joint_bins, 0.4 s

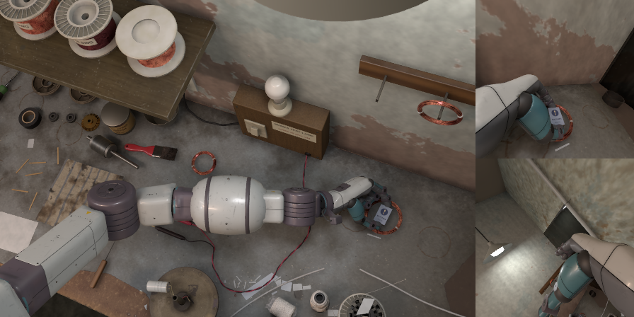R joints 84 38 -18 115 -94 60 -100, 610 -64 791, -10 98 -17, 97 13 21, 119, tips 21 -14 152, 30 130 154, 6 130 155. L joints 39 46 -21 75 20 -35 95, 844 566 23, 61 -35 -71, -50 -86 -1, 25, tips 23 -26 153, 22 -88 154, 9 -56 78. Torso joints 517. Camera 669 187 1417, -13 37 -92, 99 0 -14

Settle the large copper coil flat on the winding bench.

128 128 128 128 128 128 128 255 128 128 128 128 128 128 128 128 128 129 128 125 125 127 131 130 21 128 128 128 128 128 128 128 128 128 128
